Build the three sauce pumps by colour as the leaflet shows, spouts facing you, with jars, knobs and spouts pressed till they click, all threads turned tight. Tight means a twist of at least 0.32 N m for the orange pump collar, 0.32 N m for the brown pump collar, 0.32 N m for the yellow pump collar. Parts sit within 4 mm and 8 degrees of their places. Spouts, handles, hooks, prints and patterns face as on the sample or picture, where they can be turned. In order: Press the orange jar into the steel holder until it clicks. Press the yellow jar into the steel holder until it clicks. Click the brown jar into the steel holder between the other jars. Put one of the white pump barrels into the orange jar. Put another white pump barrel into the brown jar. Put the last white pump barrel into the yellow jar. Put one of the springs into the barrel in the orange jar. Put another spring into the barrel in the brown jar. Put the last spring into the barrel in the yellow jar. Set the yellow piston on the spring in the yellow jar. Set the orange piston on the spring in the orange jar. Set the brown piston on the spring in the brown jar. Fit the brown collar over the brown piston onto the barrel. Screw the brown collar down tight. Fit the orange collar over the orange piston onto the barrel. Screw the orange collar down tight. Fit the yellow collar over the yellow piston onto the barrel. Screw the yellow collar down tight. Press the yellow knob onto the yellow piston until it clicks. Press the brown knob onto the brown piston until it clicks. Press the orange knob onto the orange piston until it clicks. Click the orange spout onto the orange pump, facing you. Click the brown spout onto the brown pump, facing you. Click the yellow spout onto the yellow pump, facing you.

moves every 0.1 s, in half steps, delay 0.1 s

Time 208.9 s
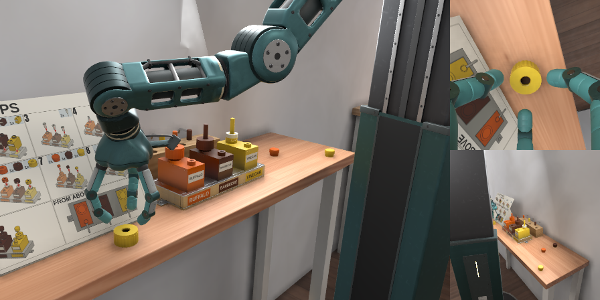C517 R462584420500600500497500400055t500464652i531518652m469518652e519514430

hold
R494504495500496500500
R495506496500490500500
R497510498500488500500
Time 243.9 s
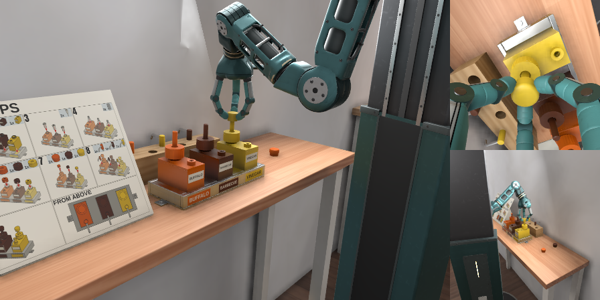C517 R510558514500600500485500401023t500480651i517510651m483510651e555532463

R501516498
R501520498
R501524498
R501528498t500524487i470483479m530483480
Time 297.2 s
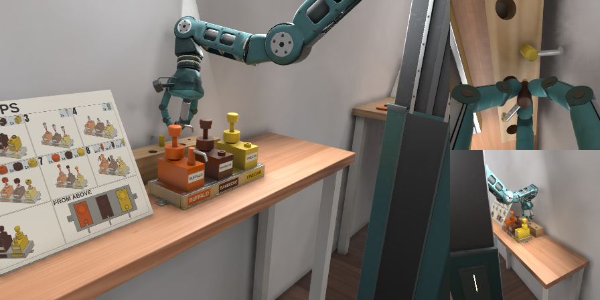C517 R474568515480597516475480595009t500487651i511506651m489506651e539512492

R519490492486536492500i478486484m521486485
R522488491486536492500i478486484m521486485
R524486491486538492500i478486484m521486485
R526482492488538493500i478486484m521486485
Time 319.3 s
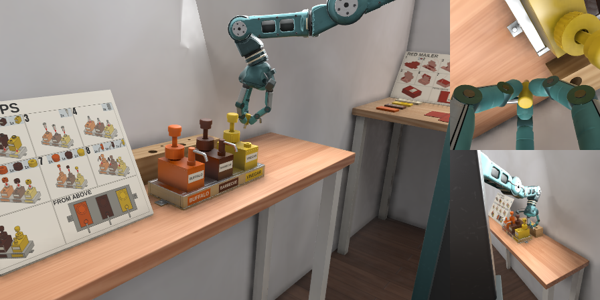C517 R521565532483598504405482525009t500488651i512507651m489506651e575488517

R491488488497540500500
R491484488497540498500
R492480487497540498500
R494480485495540496500
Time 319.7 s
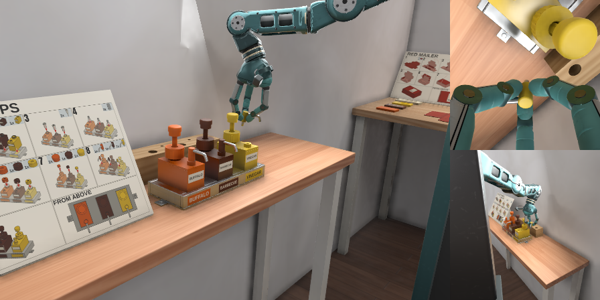C517 R519562529485599507416483551009t500488651i512507651m489506651e575486518

R495478484496540495500
R495474484498538493500
R497474480497538490500
R497472478496538489500
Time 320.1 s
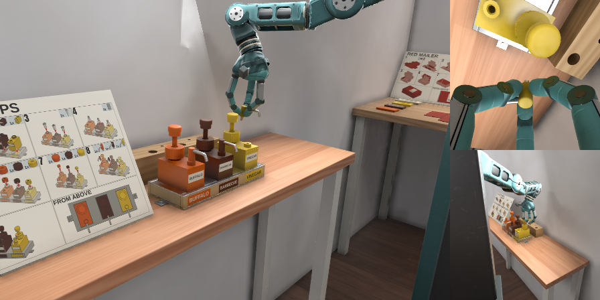C517 R518558526490599509433487573009t500488651i512507651m489506651e574486517

R499470474497538488500
R502472467496536485500
R506476452495536484500
R508484439492534484500
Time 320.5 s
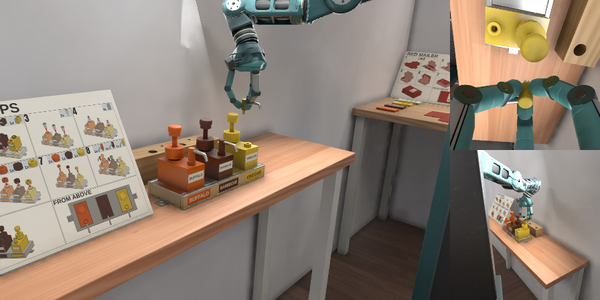C517 R518552521501600508454494588009t500488651i512507651m489506651e572482516

R513508432492528491500
R512528437493522500500
R511550456494518508500
R504558475496516515500
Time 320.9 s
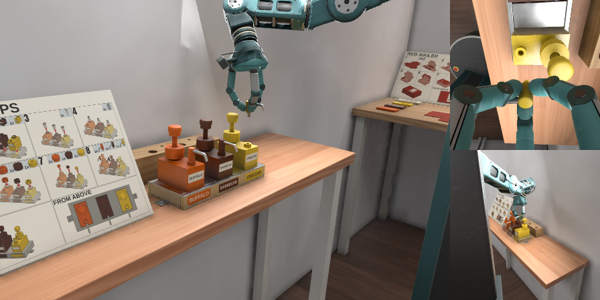C517 R520553508509600501473501596009t500488651i512507651m489506651e575489512

R500558493499510512500
R500550500
R499530502
hold
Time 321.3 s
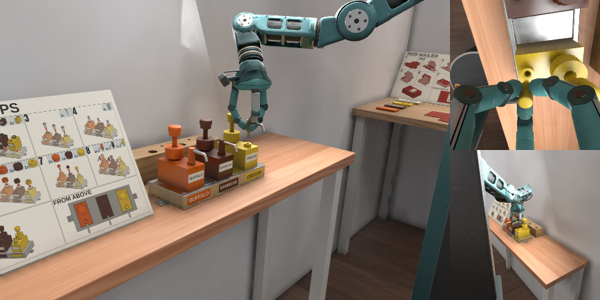C517 R521564505502600499480501598009t500488651i512507651m489506651e580498510

hold
hold
hold
hold
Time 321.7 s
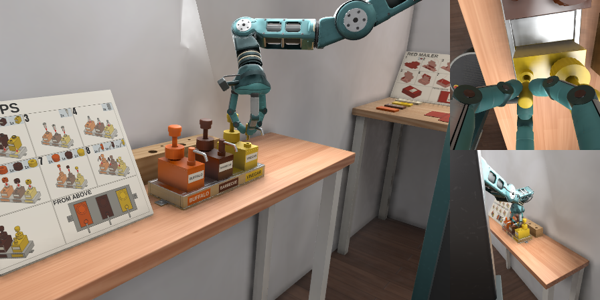C517 R520566505502600499480501598009t500488651i512507651m489506651e580497510

R500504500500502503500
R500508500502502504500
R503516500502500504500
R500520500
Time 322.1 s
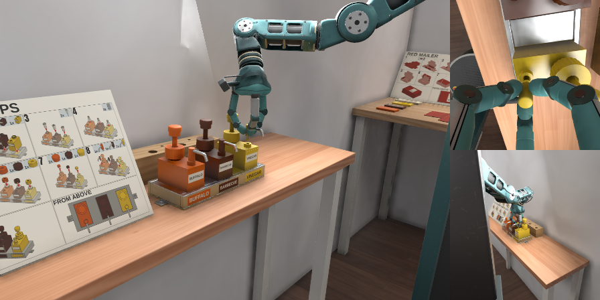C517 R520566505501600500481500598009t500488651i512507651m489506651e581499510

R500520500
R497514500503500500500
R498512499513500502500
R500510497524500505500
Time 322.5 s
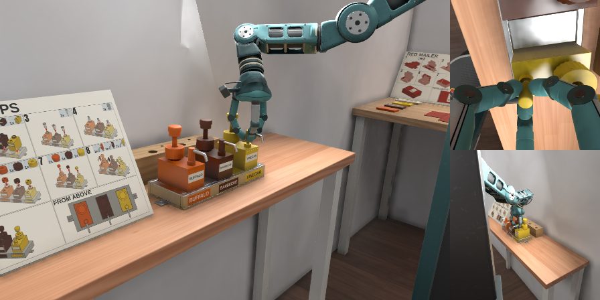C517 R520570505500600501480499598009t500488651i512507651m489506651e580498510

R502506497519500504500
Rt500516491i479487485
Ri478487484
hold
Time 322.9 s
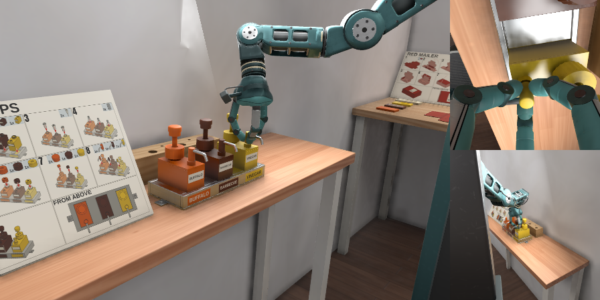C517 R520571504497599512480488597009t500488651i512507651m489506651e583503506

Rt500520488i474484480m525486483
R502510501t500526482i467480471m532482474
R500518503t500527481i466480469m533481472
R500526503
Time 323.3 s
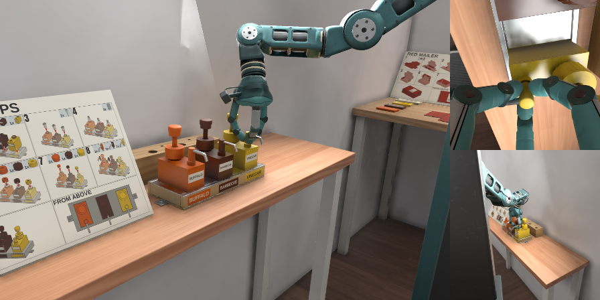C517 R520571504497599512480488597009t500489650i512507651m489506651e583502506

R500530503t500526482
R502534501i466481471m534481470
R500536500501500498500
hold
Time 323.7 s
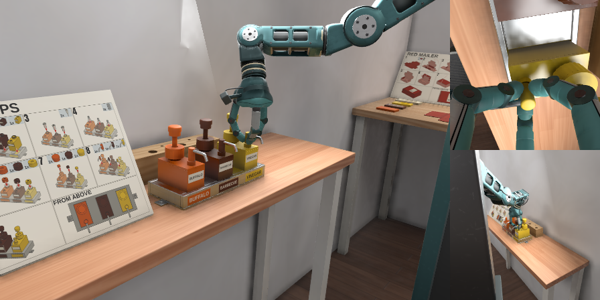C517 R520572504496599512480488597008t500489649i512507650m489506650e582501506

hold
R500518503t500520488i473485480m527485480
R500502503t500507497i490494495m510494495
R499500502t500499500i499500500m500500501
